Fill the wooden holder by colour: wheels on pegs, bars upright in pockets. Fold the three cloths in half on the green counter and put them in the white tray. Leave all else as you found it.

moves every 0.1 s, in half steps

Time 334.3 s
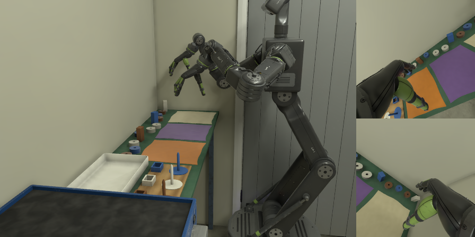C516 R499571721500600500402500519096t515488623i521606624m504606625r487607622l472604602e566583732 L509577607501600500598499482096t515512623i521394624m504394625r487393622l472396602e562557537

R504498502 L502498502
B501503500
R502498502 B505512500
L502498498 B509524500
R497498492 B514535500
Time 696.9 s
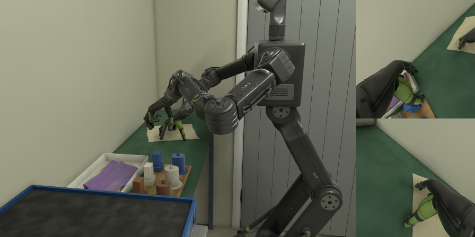C516 R487631615499600501403499526096t515490624i524604625m506605626r490540566l478539559e541570679 L477601558500600500594500465065t515493624i524414625m506413625r490460566l479461560e528567478

hold
hold
R504494500498496498500t500507501i500494501m501493500 L503498510t500505500i500495500m500495500
R504484504498494498500i500488501m500488500 L506498521500498500500i500494500
R501472516500492500500 L509500533500494500500t500505500
R500464528500490500500t500504500i500498499m499495500 L511504543500494500500
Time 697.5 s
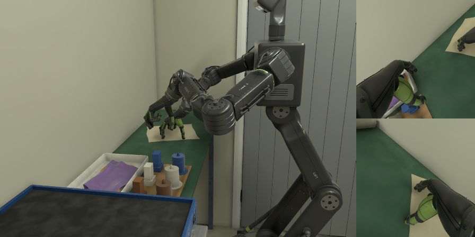C516 R487629616500600500403500522082t515497625i524593626m507594625r490540566l478539559e542569681 L478601561500600500594500467074t515498624i524408625m506409625r490460566l479461560e526568482

R499464542498488500500i500499499m499498500 L514508555500492500500
R498468554498486500500t500503500e526466548 L513510561500492500500
R497474562500484500500i500498500m500498500l501500500e532464551 L515510565500492500500
R497480564500484500500t500509501i500495501m500495500r500500498l501500499e538468551 L515512565500492500500
R499488564500486500500t500502500i500498500m500499500r499500500l501500500 L515512563500490500500
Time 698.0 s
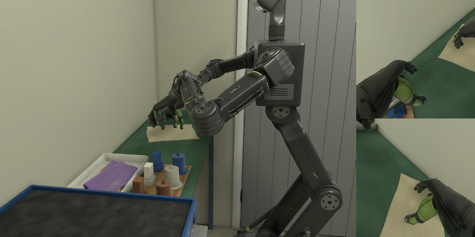C516 R486621630500600500400500510075t515501625i524591625m506591625r490540566l479539559e549560694 L481604578501600501597500474076t515499624i524408625m506408625r490460566l479461560e519574497

R499492564500486500500t500500499i500501500m500502500r500500501 L515512563500490500500
R497492564500484500500m500503500r500500501l500500501 L513512563500492502500
R497494564500484500500 L513512563500492502500
R497496564498486500500t500499500 L515514563500492500500
R497496564498486498500 L515514561500490500500
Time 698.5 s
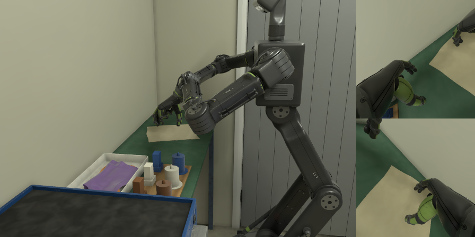C516 R485620648500600499400500496075t515501624i524592625m506592625r490540566l479539559e561555704 L484608595500600500598500482076t515499624i524408625m506408625r490460566l479461560e515579516

R497496564500486500500e532476523 L515516561500490500500e494506570
R497498564500484500500 L513516561500492500500
R497500564500484500500 L513518561500492500500
R495502560500486500500 L514522557500492500500
R498510550500488500500 L514530553500492500500
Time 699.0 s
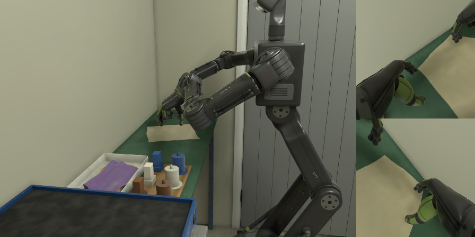C516 R483620665501600499402500482076t515501624i524592625m506592625r490540566l479539559e569550709 L487613612500600499600500490076t515499624i524408625m506408625r490460566l479461560e515582534

R499516538500488500500 L512536549502490500500
R500520520500492500500 L509538537502492500500
R500518506500494500500 L506538523500494500500
R502512498 L503532510500496500500
L502522502502496500500
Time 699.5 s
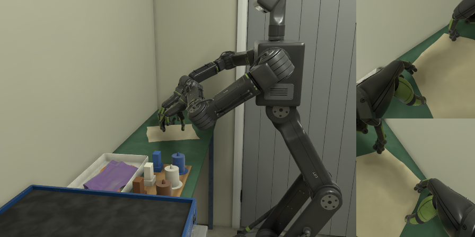C516 R483625671501600499403501475076t515501624i524592625m506592625r490540566l479539559e570551710 L489623621500600499600500497076t515499624i524408625m506408625r490460566l479461560e519585543

L502512498
hold
hold
hold
R500506498502500500500 L502508498e498496502
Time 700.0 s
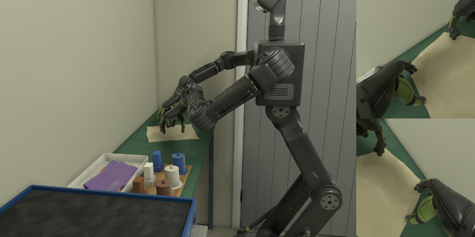C516 R483625671501600499403501475076t515501624i524592625m506592625r490540566l479539559e570551710 L489625621500600500600500498076t515499624i524408625m506408625r490460566l479461560e520586543

R502516496 L502520496
R502522496 L500526496
R502520496502500502500 L500526496
R502510498 L502514498
hold
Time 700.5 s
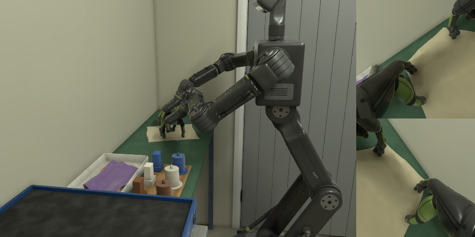C516 R483630671500600500403500475076t515501624i524592625m506592625r490540566l479539559e569553709 L489631621500600500600500498076t515499624i524408625m506408625r490460566l479461560e521588543

hold
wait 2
R502500496 L500500498
R502504496 L500504498
R502506496 L502506498
R500504498 L502506498
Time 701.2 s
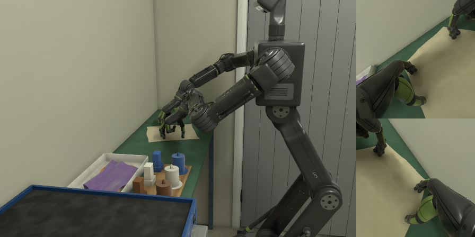C516 R483631671500600500403500475076t515501624i524592625m506592625r490540566l479539559e569554709 L489632621500600500600500498076t515499624i524408625m506408625r490460566l479461560e521588543

R502506498 L502506498
L502506498498500500500m500499501
L502506498
Rm500501501 Lm501499501
Lm501499501
Rm500502501
hold
R502506498
Rt500506500i500495500m500495501 Lt500494500i500507500m500505501
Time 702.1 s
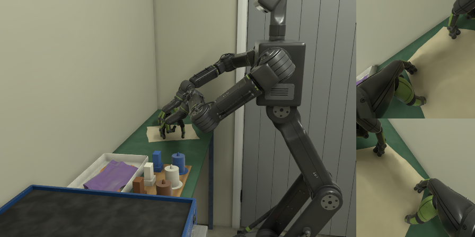C516 R483631671499600500403499475076t515501624i524592625m506591625r490540566l479539559e569554709 L489632621499600499600501498076t515499624i524408625m506408625r490460566l479461560e521588543

hold
Ri500495500m500495500 Lt500494500i500507500
Rt500506500i500495500m500495500 Lt500494500i500506500m500505500
Rt500506500i500495500m500495500 Lt500494500i500506500m500505500
Ri500495500m500499500 Lt500494500i500506500
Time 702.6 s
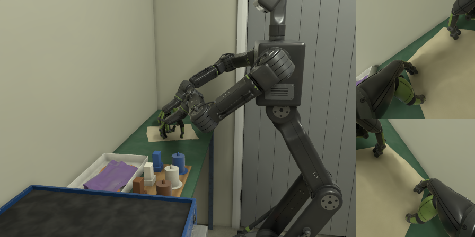C516 R482631671499600500403499475067t515505624i524585625m507590625r490540566l479539559e569554709 L488632621499600499600501498065t515494624i524418625m506410625r490460566l479461560e521588543

Rt500506500i500495500 Lt500494500i500505500m501500500
Rt500506500i500495500 Lt500494500i500505500
L504508496t500494500i500505500
Rt500506500m500500501 Lt500499500
Rt500506500i500495500
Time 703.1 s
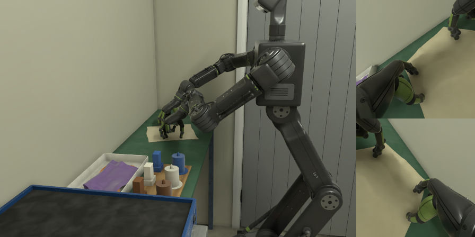C516 R483631671499600500403499475063t515508624i524583625m507590625r490540566l479539559e569554709 L488632621499600500600501498061t515491624i524421625m506409625r490460566l479461560e521588543

L504506498500500498500t501492500i500503500m500504500l500500499
Rt500500501i500495500 Lt502476498i499511499m500511500r500500497l500500498
Ri500495500 Lt503462492i498518497m500519498l501500497
Ri500495500 Lt504460488i498521495m500521496r500500497
Rt500499500i500495500 Lt503470488i498519495m499520495r500500497l501499497
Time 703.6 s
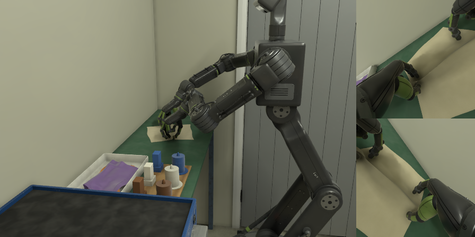C516 R483631671499600500403499475058t515510625i524576626m507590625r490540566l479539559e569554709 L488633621499600500600501498013t517458618i522437623m506424623r490460563l479461557e521588544

Rt500498500i500494500 L504504496t502483493i499514496m499517496r500500497
Ri500494500 L502504496i499514497m500511498r500500497l500500498
R506506498i500494500 Lt501487495i499516496m500508499r500500497l500500498
Ri500493500 Lt501485493i498517495m500508498l500500498
Ri499493500 Lt501483492i498518494m500509497r500499497l500499498
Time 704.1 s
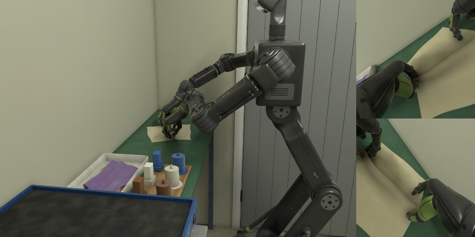C516 R482631671499600500403499475056t515509625i524572626m507589626r490540566l479539559e569554709 L488633621499600500600501498000t518453618i523440624m506438621r490460559l479460554e521588543

R506508498t500507499i499494498m500496499 Lt501481491i498519493m500509497l500499498
Rt501523497i498487496m499488498r500500497l500500498 Li498520493m500510497
Rt503537491i498479493m499481496 L504506498t501480490i496521492m499510496r499499499l500499499
R504506498500500498500t504541488i498479493m499481496r500500497l501500497 Lt501479489m499509497r499499499l500499499
Rt504536487i498484495m500483496r500500497l501501497 Lt502478489i495522492
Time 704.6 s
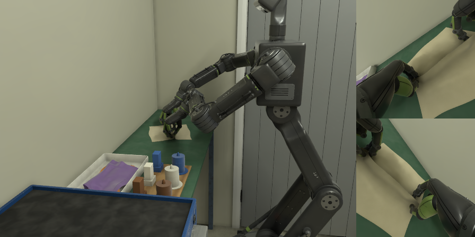C516 R483632671500600500403500475009t517538619i522553621m506572622r490540564l479539557e569554709 L489632622499600501600501497000t516452619i520441625m505443621r490459557l478459552e521588544

Rt502519493i498487497m500487498r500500497 Li499523491r500499499
R502500496t502518493i497485497m500491499r500500497l500500498 Lt504478488m501508497r500498499
R502504496t503519492i497482495m500493499r500500497l500500498 L500508494t503476487i497524490m501510496
Rt503523489i496480493m500492498l500500498 Lt502475486
Rt504525488i497479492m500493498r500501497l500501498 L502506498
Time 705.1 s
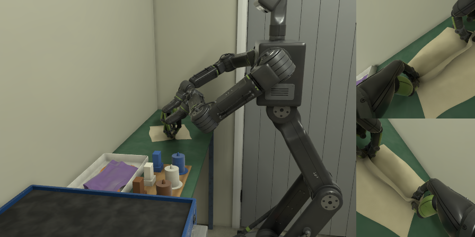C516 R483631671499600500403499475001t515539621i521551624m506559620r490540559l479540554e569554708 L489632621499600500600501498000t518453620i524442626m506445622r490457556l478459551e521588543

Rt505527487i496478491m500492498l500501498 L502506500t502474485i495525489m499509495
R506506496t505528486i493480491m499491497 Li494525489
Rt506529486i493481490m499490496r500501499l500501499 Lt502473485
Ri493481490m499490496l500501499
Rt507530485m500490496r499501499
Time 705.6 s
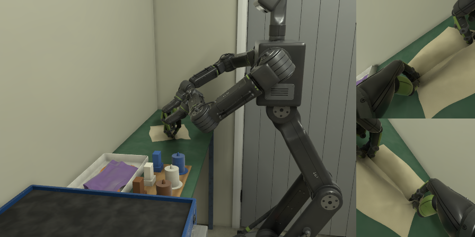C516 R483631671499600500403499475000t512541621i524547625m505557622r490542557l478542551e569554709 L489632621499600500600501498000t519453621i526443627m505449620r490457556l478459551e521588544

Rr499501499 Lm501506497
R504506496m500489495 L502504502
Rr500501499 Lt501473484
Rt507530485 Li492525489
hold
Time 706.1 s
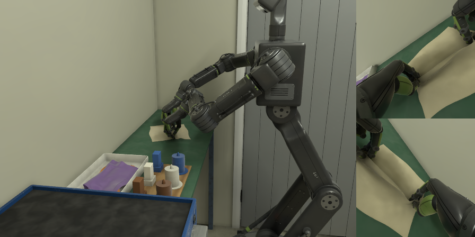C516 R483631671499600500403499475000t512542621i524548625m506557622r490543556l478542551e569554709 L488632621499600500600501498000t519453621i526443627m506449620r490457556l478459551e521588544

L504506500
Rt507530484m499488495 Lt501472484i492525489m499507497
R504504494 L504506502
Li492526489
Lt502471483m500507496
R502506496 L502504500
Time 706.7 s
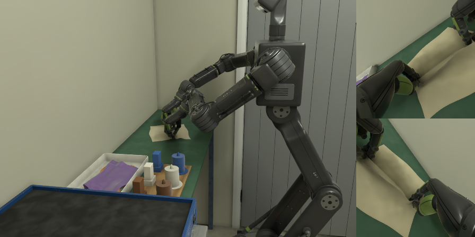C516 R483631670499600500403500475000t512542622i524548625m506557623r490543556l478542551e569554709 L489632622499600500600501498000t518453622i525443627m505450621r490457556l478459551e521588544

Li493527488
hold
L502506500
R504506494 Lt502470482
hold
Li493527488
Rm500488494 L502504500
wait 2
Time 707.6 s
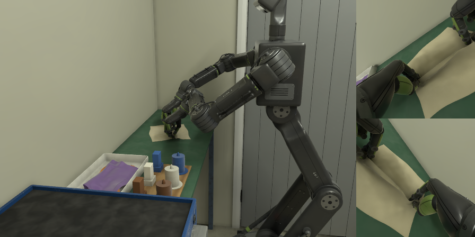C516 R483631670499600500403499475000t512542622i524548625m507557623r490543556l478542551e569554709 L489632622499600500600501498000t518454622i525443627m505450621r490457556l478459551e521588544

hold
R504492494500502498500 L502492500500504498500
R506480494500506498500 L502482498500506498500
R508470497500506500500m498487494 L498472496500506500500
R510464495500506500500 L500468496502506500500
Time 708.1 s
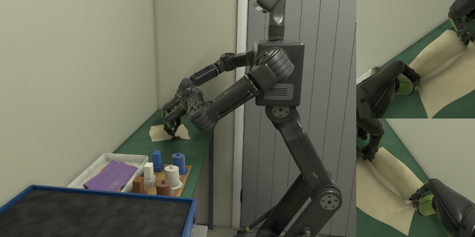C516 R484627670500600500402500479000t512542622i525548625m507557623r490543556l478542551e570553709 L488628622500600500600500494000t518453622i525443627m505450621r490457556l478459551e520587543

R512464495500506500500 L502468496502508500500
R512468495500506500500 L500468494500508500500
R514470497500506500500 L498470494500506500500
R512472495500506500500 L498472496500506498500
R508480497 L500482496
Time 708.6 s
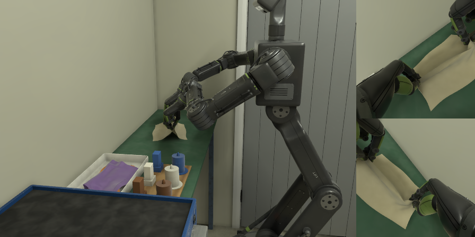C516 R487620669500600500401500484000t512542622i524548625m506557623r490543556l478542551e574551711 L488621621501600500599499488000t518453622i525443627m505450621r490457556l478459551e518584542

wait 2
L502498498
hold
R506488496500502500500 L502488498500504502500
R514470495500508500500 L500470496500510502500
R520454496500512500500 L498456494502512500500
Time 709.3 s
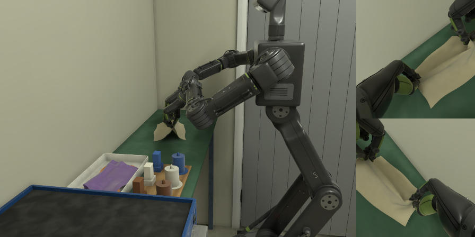C516 R488617669500600500401500487000t512542622i524548625m506557623r490543556l478542551e575549712 L488618621500600500599500485000t518453622i525443627m505450621r490457556l478459551e517583541

R521450494502514500500 L499454492502514500500e483476489
R521452494502514500500 L499454492500514502500e481474488
R521452494500514500500 L498454494500514502500
R520452496500514500500 L498454494500514500500
R520452496500514500500 L498452494500516500500
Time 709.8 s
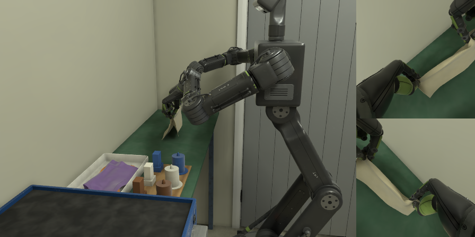C516 R494604668500600500400500500000t512542622i524548625m506557623r490543556l478542551e579546714 L487606620500600500596500472000t518453622i526443627m505450621r490457556l478459551e513577538

R516462495500510500500 L500464494500512500500
L500480496
hold
R500498498
hold
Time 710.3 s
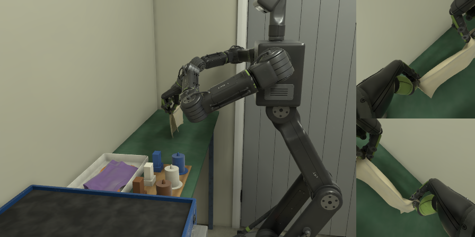C516 R496600668500600500400500504000t512542622i524548625m506557623r490543556l478542551e581545714 L487602620500600500595500467000t518453622i526443627m505450621r490457556l478459551e512575537

hold
hold
hold
hold
hold
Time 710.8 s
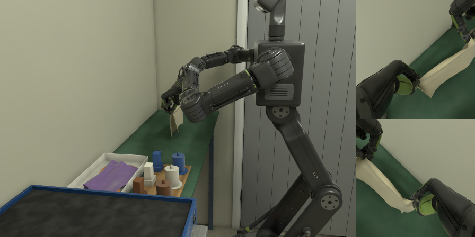C516 R495600668500600500400500504000t512542622i524548625m506557623r490543556l478542551e580545714 L487602620500600500595500467000t518453622i526443627m505450621r490457556l478459551e512575537

hold
hold
hold
hold
hold
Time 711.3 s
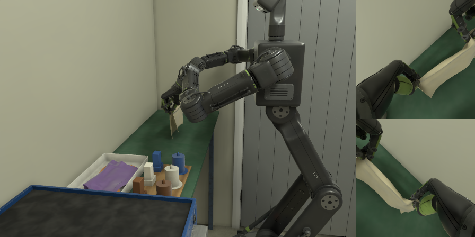C516 R495600668500600500400500504000t512542622i524548625m506557623r490543556l478542551e580545714 L487602620500600500595500467000t518453622i526443627m505450621r490457556l478459551e512575537

hold
hold
R498498498 L498498498
R494498500 L494500498
R490500499e488494495 L490500499
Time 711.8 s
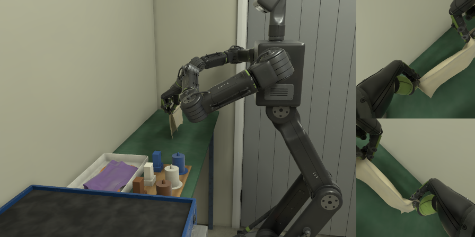C516 R495600668500600500400500504000t512542622i524548625m506557623r490543556l478542551e580545714 L486602620500600500595500467000t518453622i526443627m505450621r490457556l478459551e512575537

R486500501 L486500501
R482502503 L482500503
R482504503 L478504502
R480506502 L478504502
R480508502 L480506500
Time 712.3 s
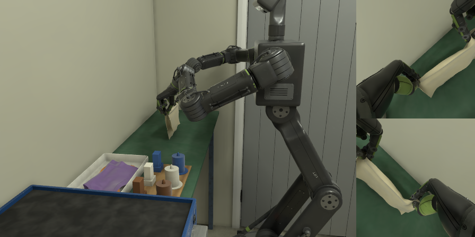C516 R490601669500600500400500504000t512542622i524548625m506557623r490543556l478542551e576544713 L481603621500600500594500467000t518453622i526443627m505450621r490457556l478459551e511574538

R482510503500502498500 L480508500500500500500
R484512501500502494500 L480510500500502496500
R488516501500500494500 L484514501498502494500
R492520499500500494500 L488518501498500494500
R500522500500500494500 L494520500498500496500
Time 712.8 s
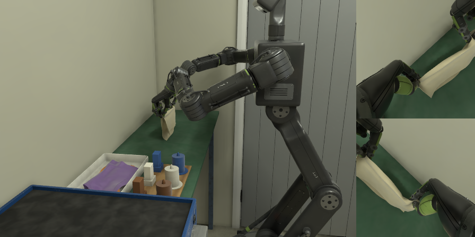C516 R486605670504600500400504505000t512543622i524548625m506557623r490543556l478542551e571546711 L476607621503600499594496467000t518453622i526443627m505450621r490457556l478459551e511574539

R504522498500500494500 L500522500498500496500
R502522498500500494500 L500522500498500494500
R500522498500500494500 L496522500498500494500
R496520498500500496500 L490520499498500496500
R492520497500500496500 L488520499498500496500
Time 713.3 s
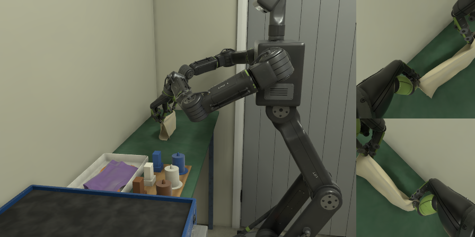C516 R485612670510599500401510505000t512543622i524548625m506557623r490543556l478542551e569548709 L474614622509600497594491467000t518453622i526443627m505450621r490457556l478459551e513576541

R488516501500500494500 L486516501498500494500
R486514501500500494500 L484512503498500494500
R482512501500500494500 L482510503498500494500e497486516
R482510503498500494500 L482512501498500494500
R482510503498500494500 L482514501498502496500
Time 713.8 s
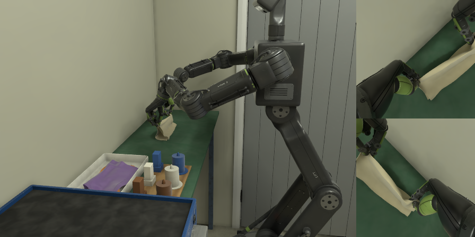C516 R481617671516599499401516505000t512543622i524548625m506557623r490543556l478542551e563550706 L469618623515599495593484467000t518453622i526443627m505450621r490457556l478459551e512574544

R482512501500500494500 L484514503498502496500
R482514501500500494500 L484514503498500496500
R484514501500500494500 L484516503498500494500
R484514503500500496500 L486516503498500494500
R484516501500502496500e473502482 L486516501498500494500e498484522
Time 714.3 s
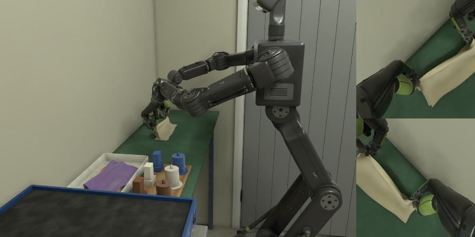C516 R476621672522598499402522505000t512543622i524548625m506557623r490543556l478542551e557552703 L465623624520598493592479467000t518453622i526443627m505450621r490457556l478459551e513572549

R486516501500502494500 L488518501498500496500e498482522
R486514499500500494500 L488518501498500496500e500482524
R488514499500500494500 L490516501498500496500e504486524
R492512501500500496500 L492512499498500496500e502486522
R494508500500500498500 L496508500e501488518
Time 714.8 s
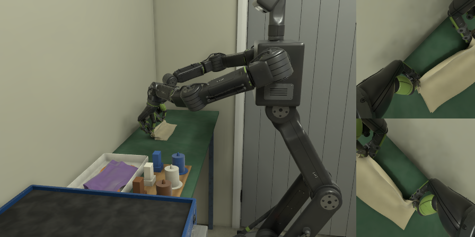C516 R472626673527596499404527505000t512543622i524548625m506557623r490543556l478542551e552553698 L461628624525596491591474467000t518453622i526443627m505450621r490457556l478459551e513568554

R496506500500500498500 L498504500500500498500e501488516
hold
hold
L502498496
hold
Rt508529485i493482491 Lt502471483i492526488
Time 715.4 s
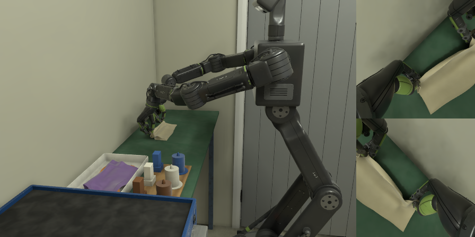C516 R471627673528596499404528505000t512543622i524548625m506557623r490543556l478542551e551553697 L461629625525596491591473467000t518453622i526443627m505450621r490457556l478459551e512567556

R500496498t506517492i497493496m499496497r500499502l500499501 Lt500484492i495516494m501498500r500501502l500500501
R500496498500500502500t504492501i501513501m500511501r500498506l501499503 L500496498t498511501i499493499m501482503r500501504l500501503
R498496498t504473503i501528501m500522502r500497507l501497506 L500496498502500502500t497532503i498478499m501471505r500504507l501502507e498490502
R498496498502500504500t504467503i500528500m501523502r500499507l501498507 L500496500502500504500t497537503i499478498m501472505r500502508l501502506e496488502
R496494498502500506500m500514501 L498494498502500504500i499481498m501482502e496488500
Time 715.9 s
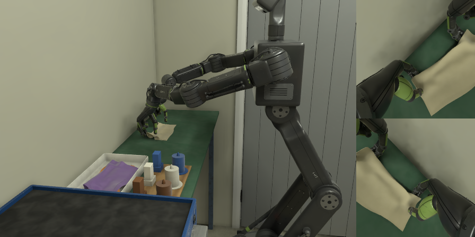C516 R470627673526597499403526505043t515518624i525574626m506579625r490540564l479539557e551553697 L460629625524597491591475467044t515482625i524423626m506422626r490460564l479461558e512566555

R498494498500500506500t500490500i498510499r500501503 L498494498502500504500t499510500i499493499m501494500l500500502e496490502
R498494498500500506500r500500502l500500501 L498494498504500506500m500499500l500500502e496492498
R496496498t500501500l500500501 L498494500t500499500r500500501e498494500
R496496498502500506500 L498494500502500504500e502496502
R496494498 L496496498502500506500e500498502
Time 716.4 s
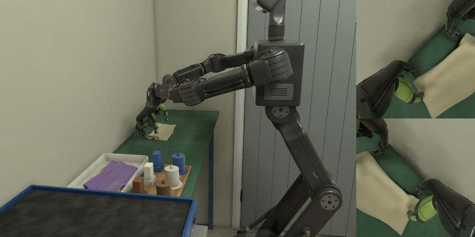C516 R469626673521598499402521505052t515513624i523580625m506581625r490540566l479539560e552553698 L458628625519598493592479467053t515487624i523419626m506419626r490460566l478461560e511564554

R496494500500500506500 L498496498502500506500
R496494500500500506500 L496496498502500504500
R496496498502500506500 L498494498504500504500
R496494498502500506500 L498494500504500504500
R498494498 L498496498502500504500
